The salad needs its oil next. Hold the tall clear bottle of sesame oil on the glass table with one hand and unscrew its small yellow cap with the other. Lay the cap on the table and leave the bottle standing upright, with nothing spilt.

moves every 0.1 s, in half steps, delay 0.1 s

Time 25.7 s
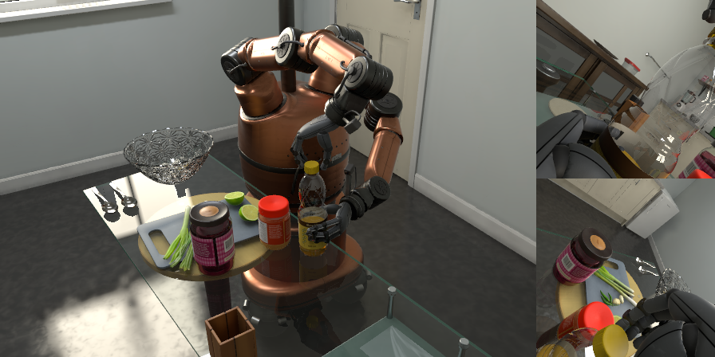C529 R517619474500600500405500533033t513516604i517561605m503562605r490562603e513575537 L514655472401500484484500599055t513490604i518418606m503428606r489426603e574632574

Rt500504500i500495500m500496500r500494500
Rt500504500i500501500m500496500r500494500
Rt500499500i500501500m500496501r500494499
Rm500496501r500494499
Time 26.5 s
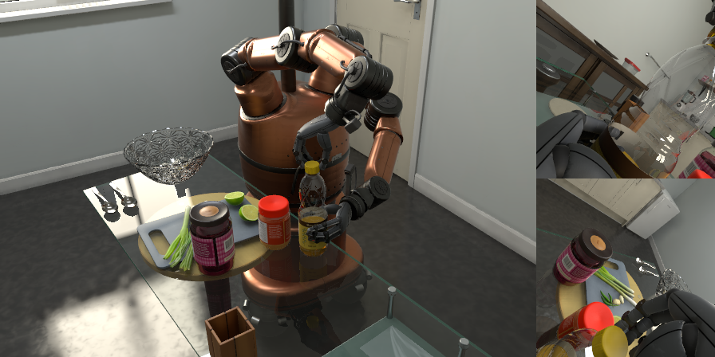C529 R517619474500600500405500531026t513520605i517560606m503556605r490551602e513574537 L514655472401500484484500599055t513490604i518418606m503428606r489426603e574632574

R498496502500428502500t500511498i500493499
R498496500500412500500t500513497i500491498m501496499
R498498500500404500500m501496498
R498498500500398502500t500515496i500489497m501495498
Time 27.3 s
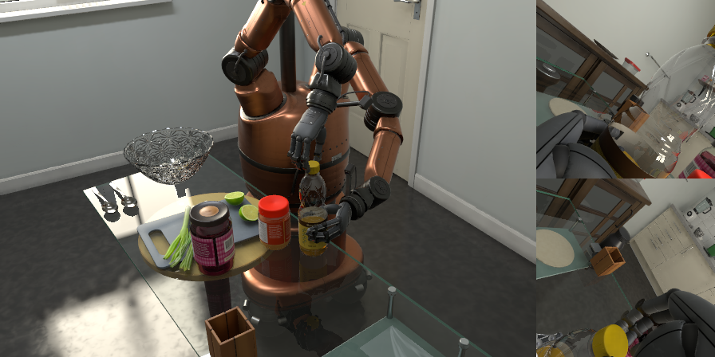C529 R516619473500600500443500418023t512522604i518559605m503555605r490553602e505538559 L514655472401500484484500599055t513490604i518418606m503428606r489426603e574632574

R500500500500408500500t502520494i500486496
R500502498500418500500
R498502498502426500500
R498502498502430500500
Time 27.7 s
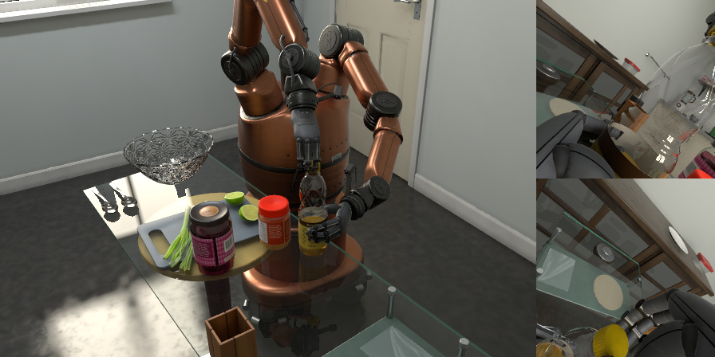C529 R516619473499600500512500401022t513522604i518559605m503555605r490552602e484533557 L514655472401500484484500599055t513490604i517418606m503428606r489426603e574632574

R498502498500434500500
R498504498500436500500
R500504500502430500500
R500504500502420500500
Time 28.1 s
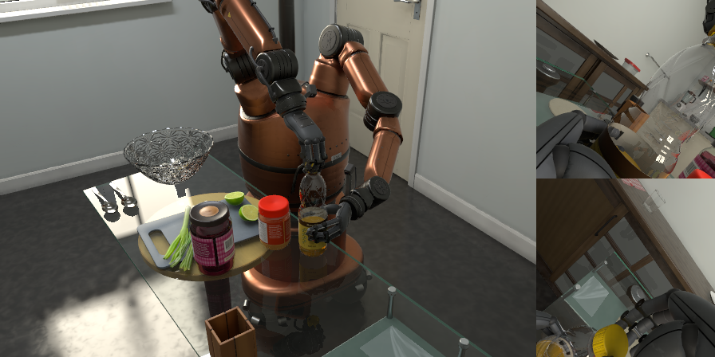C529 R516619473499600500559500419022t513522605i518559605m503555605r490552602e464539551 L514655472401500484484500599055t513490604i517418606m504428606r489426603e574632574

R500506500502414500500
R500506500504406500500
R502506500504398500500
R502506500504396500500
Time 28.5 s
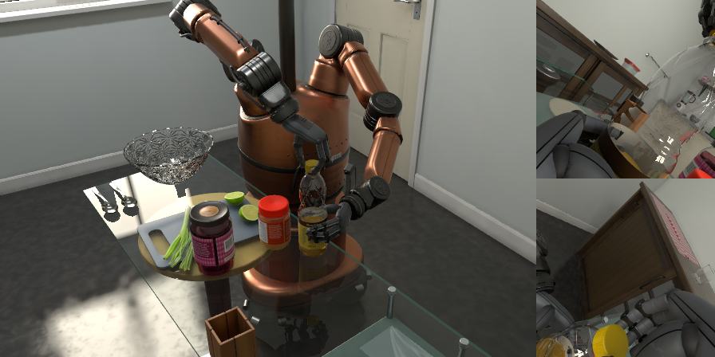C529 R516618473499600499596500472022t513522605i518559605m503555605r490552602e452555540 L514655473401500484484500599055t512490604i517418606m504428606r490426603e574632574

R502506502502404502500
R504506504502428502500
R502504504504448502500
R502504502502458502500
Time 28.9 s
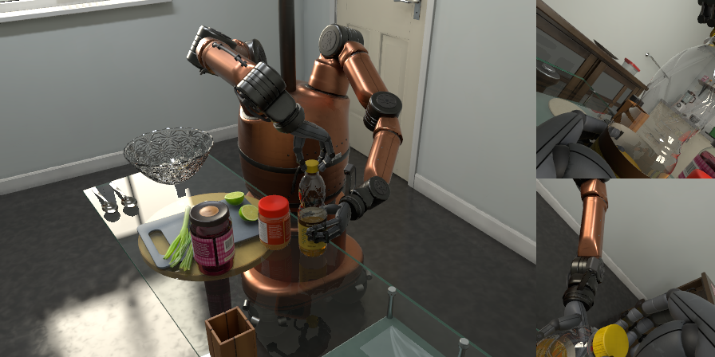C529 R517618472501600499592500538022t513522605i518559605m503555605r490552602e463572529 L514655472401500484484500599055t512490604i518418606m504428606r490426603e574632574

R502504502502458504500
R504502504502464504500
R504496506502482504500
R502492506502494502500
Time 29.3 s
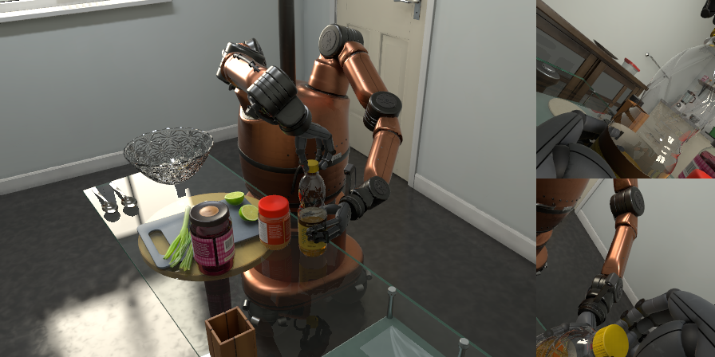C529 R517618472501600499577499564022t512522604i518559605m503555605r490552602e480581526 L514655472401500484484500599055t512490604i518418606m503428606r490426603e574632574

R500492504
hold
hold
hold
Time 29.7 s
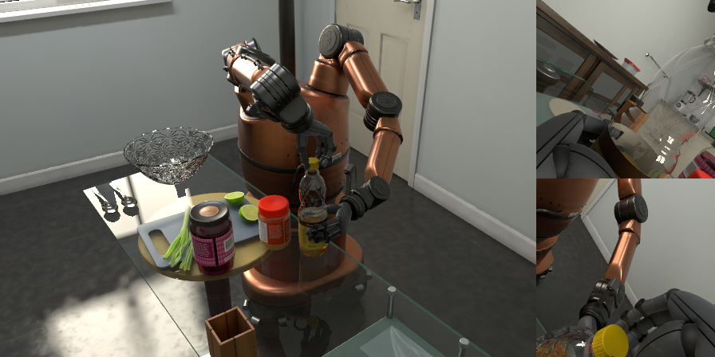C529 R517617473501600500575499566022t512522604i518559605m503555605r490552602e484582526 L514655472401500484484500599055t512490604i518418606m504428606r490426603e574632574

R500484500500504500500t504520493i498486496m501495499
R500468498500510500500
R494462494500524500500
R487466485500540500500
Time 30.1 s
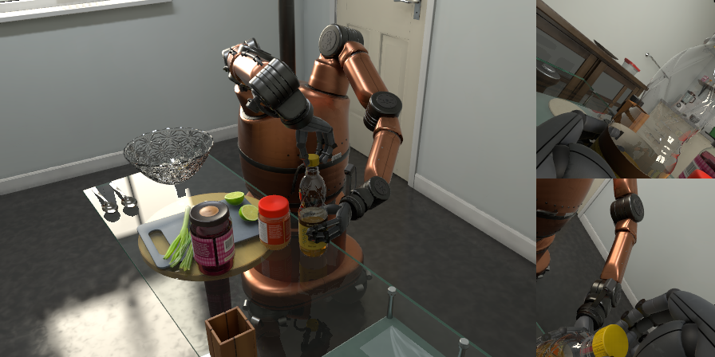C529 R517614473500600500578500563022t513522604i517559605m503555605r490552602e485581526 L514655472401500484484500599055t512490604i518418606m504428606r490426603e574632574

R474478468500552500500
R465492453498560500500
R462510447498564500500
R459524451500564500500
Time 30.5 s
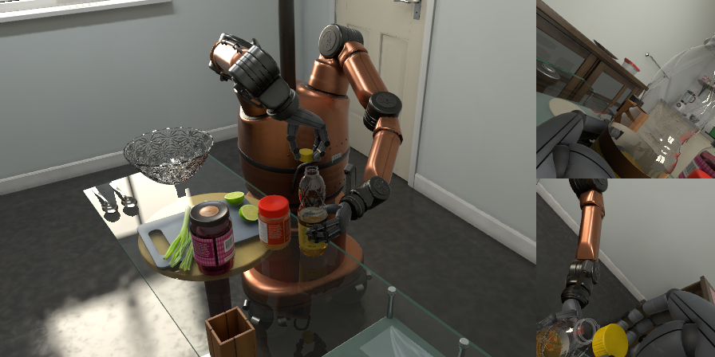C529 R512609466500600500595500531022t514522604i517559605m503555605r490552602e472574527 L514655472401500484484500599055t512490604i518418606m504428606r490426603e574632574

R463536453500564498500 Lt504463490r500505500
R467540455498564500500
R467542457498562500500e453492515
R467544459498564500500t501519494i500486496e461494513
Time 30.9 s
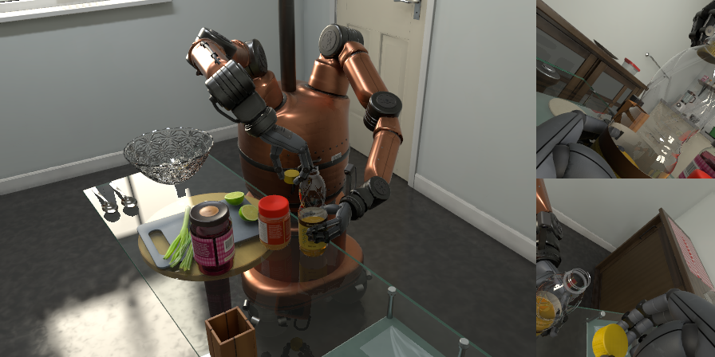C529 R504616455500600501598500482022t514522604i517559605m503555605r490552602e460572530 L514655472401500484484500599055t513490605i518418606m504428606r489426603e574632574

R469544460498564500500e475490512
R471544462498564500500
R473546462498564500500
R473548464498562500500
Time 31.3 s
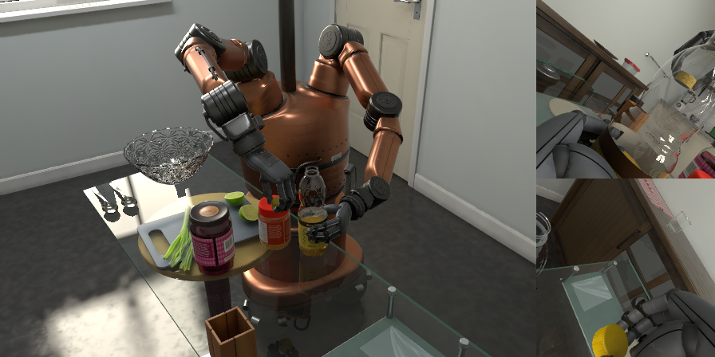C529 R497627446500600501578501437022t513522604i517559605m504555605r490552602e454570532 L514655472401500484484500599055t513490605i518418606m504428606r489426603e574632574

R474552466498562500500
R478554468498564500500
R480556470498566500500
R482556475498564500500
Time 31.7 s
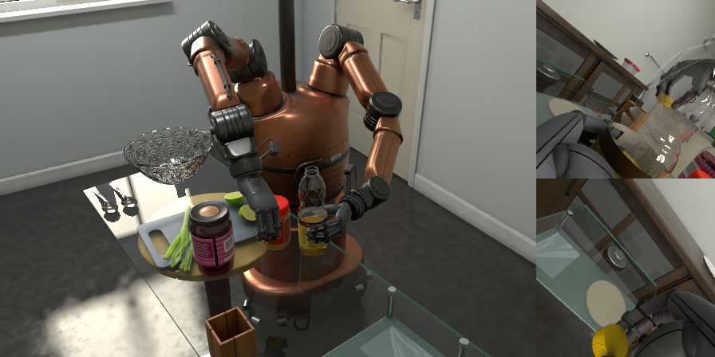C529 R492639439500600501540501408022t513522604i517559605m504555606r490552602e460569531 L514655472401500484484500599055t513490605i518418606m504428606r489426603e574632574

R484558477498562500500
R486558479498562500500
R491556483498558502500
R495554488498548502500
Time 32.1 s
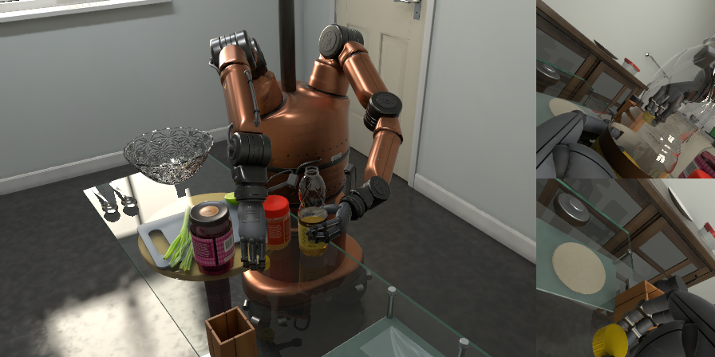C529 R488652433501600500492501400022t513522604i517559605m504555606r490552602e476574527 L514655472401500484484500599055t513490605i518418606m504428606r489426603e574632574

R497558492500528500500
R496562494500510500500
R496556496
R502544498
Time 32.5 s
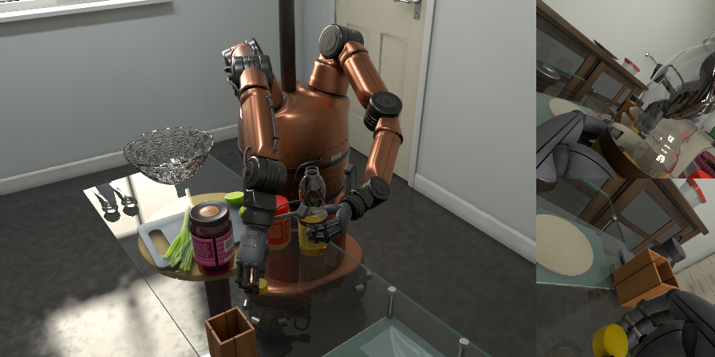C529 R486665431501600500469500405022t513522604i517559605m504555606r490552602e484587525 L514655472401500484484500599055t513490605i518418606m504428606r489426603e574632574

R500534500
R498524502
R500512502
hold
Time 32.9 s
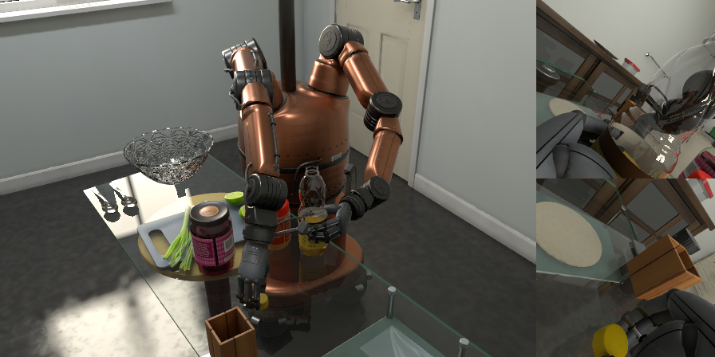C529 R486674431500600500469500405022t513522604i517559605m504555606r490552602e484594524 L514655472401500484484500599055t513490605i518418606m504428606r489426603e574632574

hold
hold
R500498500t500510498i500493499m500497499 Lt501480497i500506501m500507500r500502500
Rt501500500i500499500m500499500 Lt500501500i500501500m500501500r500501500
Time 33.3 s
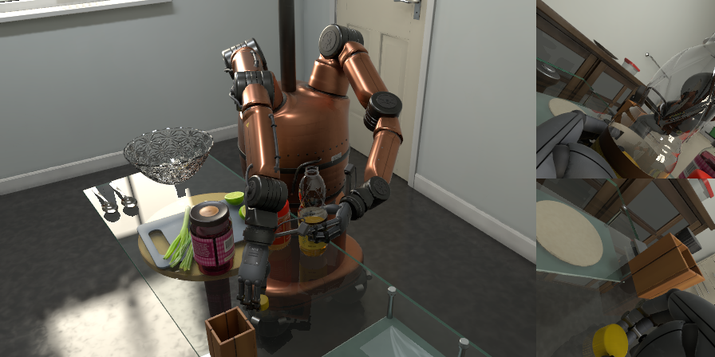C529 R486674431500600500469500405022t513522604i517559605m504555606r490552602e484595524 L514655472401500484484500599055t513490605i518418606m504428606r489426603e574632574

R500498500t500498500i500502500m500502500r500502500 Lt500502500i500498499m500498500r500498500
Rt500496500i500504500m500505500r500505500 Lt500504500m500496500r500496500
Rt500490500i500511500m500513500r500511500 Lt501513499i500496499m500490499r500490500
R500498502t500489500i500511500m500513500r500515500 Lt501522497i500495499m500483499r500488500
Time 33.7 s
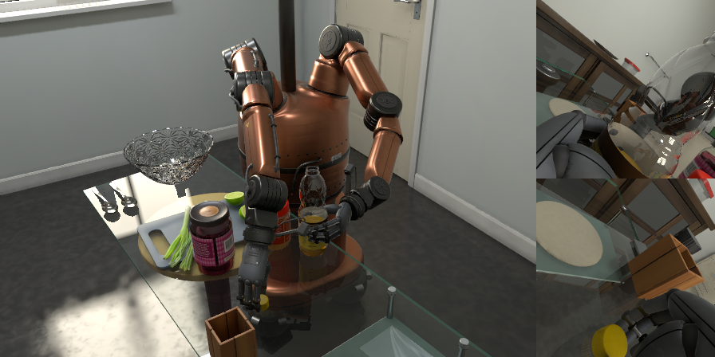C529 R486674431500600500469500405027t513519604i518561606m503557606r490553602e484595524 L514655472401500484484500599061t513494605i518417606m503425606r489424603e574632574

Rt500492500i500505500m500509500 Lt500519497m500487499
R500494500t500497500r500508500 Lt499508498r500493499
R500480500r500503500 Lt499499500i500499500m500499500r500497499
R500462500
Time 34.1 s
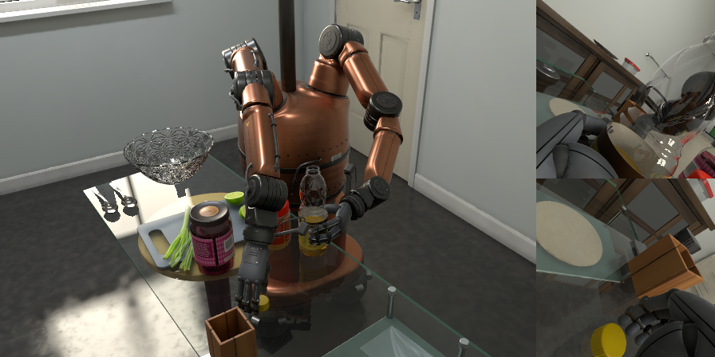C529 R486673431500600500469500405047t513510605i518570606m503569606r490568602e484594524 L514655472401500484484500599081t513513602i518412604m503410605r489412603e574632574

R500446502
R498438502 L502498502
R498436500 L520498503
R500440500 L540498505i500499499
